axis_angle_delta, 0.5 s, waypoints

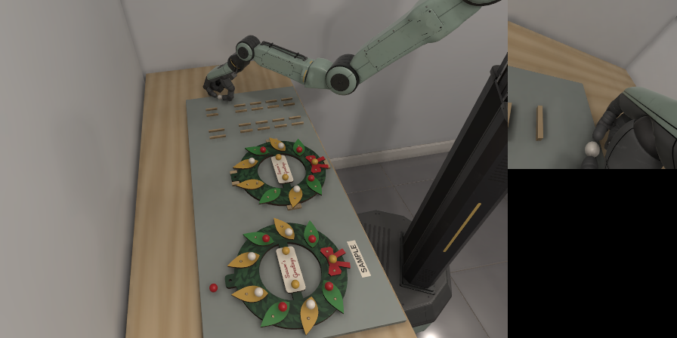R 797 -127 872, 2 0 -100, 99 -17 2, 14, tips 22 33 129, 23 79 130, 8 53 90, -13 48 80. Base. Camera 310 901 1636, 23 -65 -72, -95 -30 -3

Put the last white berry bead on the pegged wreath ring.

position: 0.0 0.0 -0.3; rotation: -0.21 0.96 0.15 0.1; gripper: 0.4; thumb: 0.0 0.4 0.0; index: 0.1 -0.9 0.0; middle: 0.0 0.0 0.0; ring: 0.0 0.0 0.0
base: 0.0 0.0 0.0
